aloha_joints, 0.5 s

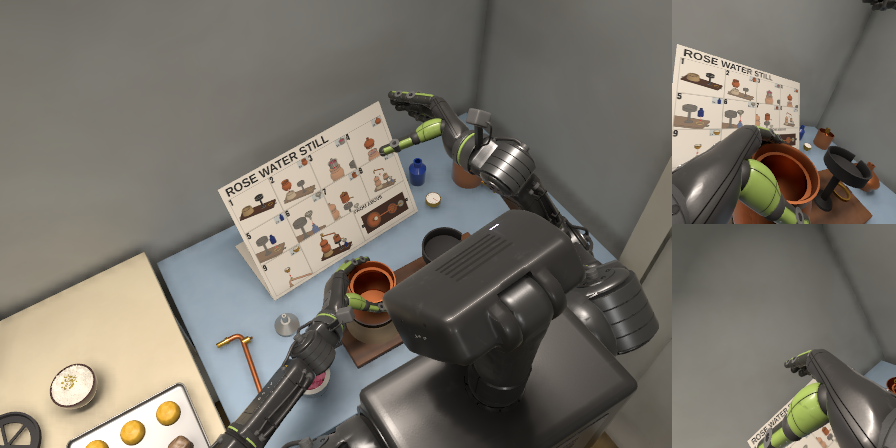R joints 38 27 -9 140 22 -87 101, 494 -159 501, 64 72 -26, 76 -65 8, 96, tips 15 -12 123, 21 106 124, 4 106 125, -13 107 122, -28 104 102. L joints 31 34 -69 107 -1 -19 106, 421 -64 157, 0 -87 -50, -98 11 -18, 89, tips 15 10 123, 21 -98 125, 3 -89 127, -13 -95 123, -28 -93 108. Torso joints 467. Base. Camera -158 243 1274, 54 -23 -81, -49 -87 -9
[0.538, 0.598, -1.212, 1.871, -0.017, -0.330, 1.850, 0.92, 0.015, 0.010, 0.123, 0.021, -0.098, 0.125, 0.003, -0.089, 0.127, -0.013, -0.095, 0.123, -0.028, -0.093, 0.108, 0.655, 0.464, -0.164, 2.435, 0.379, -1.517, 1.764, 1.00, 0.015, -0.012, 0.123, 0.021, 0.106, 0.124, 0.004, 0.106, 0.125, -0.013, 0.107, 0.122, -0.028, 0.104, 0.102, 0.467, 0.000, 0.000, 0.000]

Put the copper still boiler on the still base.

[0.536, 0.596, -1.212, 1.870, -0.019, -0.332, 1.849, 1.00, 0.014, 0.016, 0.121, 0.021, -0.103, 0.125, 0.003, -0.094, 0.127, -0.012, -0.099, 0.122, -0.028, -0.095, 0.107, 0.655, 0.464, -0.164, 2.435, 0.379, -1.517, 1.764, 1.00, 0.015, -0.012, 0.123, 0.021, 0.106, 0.124, 0.004, 0.106, 0.125, -0.013, 0.107, 0.122, -0.028, 0.104, 0.102, 0.467, 0.000, 0.000, 0.000]
